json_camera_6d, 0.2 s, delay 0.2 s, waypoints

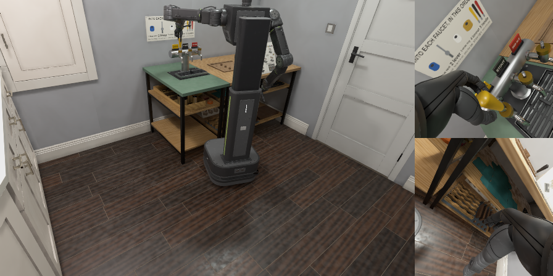R 479 -352 2153, 15 84 52, -40 -43 81, 81, tips 13 -10 103, 18 89 104, 3 90 105, -11 90 102, -24 88 86. L -237 -852 2088, -4 85 53, 29 51 -81, 37, tips 13 -14 105, 20 -64 106, 5 -64 105, -8 -34 55, -18 -32 50. Base. Camera 1515, 5 -84 -55
{"right": {"position": [0.479, -0.352, 2.153], "rotation": [-0.903, 0.332, -0.272, -0.402, -0.432, 0.807], "gripper": 0.081, "thumb": [0.013, -0.010, 0.103], "index": [0.018, 0.089, 0.104], "middle": [0.003, 0.090, 0.105], "ring": [-0.011, 0.090, 0.102], "little": [-0.024, 0.088, 0.086]}, "left": {"position": [-0.237, -0.852, 2.088], "rotation": [0.957, -0.120, 0.265, 0.288, 0.513, -0.809], "gripper": 0.037, "thumb": [0.013, -0.014, 0.105], "index": [0.020, -0.064, 0.106], "middle": [0.005, -0.064, 0.105], "ring": [-0.008, -0.034, 0.055], "little": [-0.018, -0.032, 0.050]}, "base": [0.000, 0.000, 0.000]}

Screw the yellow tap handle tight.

{"right": {"position": [0.479, -0.352, 2.154], "rotation": [-0.906, 0.327, -0.268, -0.397, -0.441, 0.805], "gripper": 0.081, "thumb": [0.013, -0.010, 0.103], "index": [0.018, 0.089, 0.104], "middle": [0.003, 0.090, 0.105], "ring": [-0.011, 0.090, 0.102], "little": [-0.024, 0.088, 0.086]}, "left": {"position": [-0.237, -0.854, 2.088], "rotation": [0.734, -0.336, 0.590, 0.677, 0.429, -0.598], "gripper": 0.038, "thumb": [0.012, -0.014, 0.105], "index": [0.020, -0.064, 0.106], "middle": [0.005, -0.064, 0.105], "ring": [-0.008, -0.034, 0.055], "little": [-0.018, -0.033, 0.049]}, "base": [0.000, 0.000, 0.000]}
